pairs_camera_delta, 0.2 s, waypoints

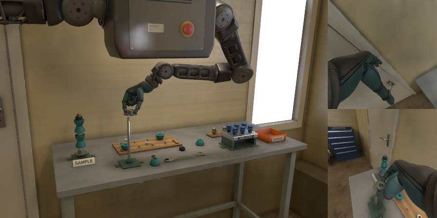R -139 5 1153, -19 95 -25, -93 -9 35, 17, tips 15 25 125, 15 70 126, 7 45 62, -10 42 56. L -610 -364 1118, -1 97 23, 41 22 -89, 96, tips 15 12 123, 21 -106 124, 4 -106 125, -13 -107 122. Base. Camera 509, 1 -97 -23

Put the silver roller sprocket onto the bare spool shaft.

R: position x=-7 y=+11 z=-16 rotation rx=+0.1 ry=+0.0 rz=+0.0 grip=-15 thumb thumb_x=+1 thumb_y=+18 thumb_z=-5 index index_x=+2 index_y=-17 index_z=-5 middle middle_x=+0 middle_y=+0 middle_z=+0 ring ring_x=+0 ring_y=+0 ring_z=+0 | L: position x=+0 y=+0 z=+0 | base forward=+0 left=+0 turn_left=+0.0
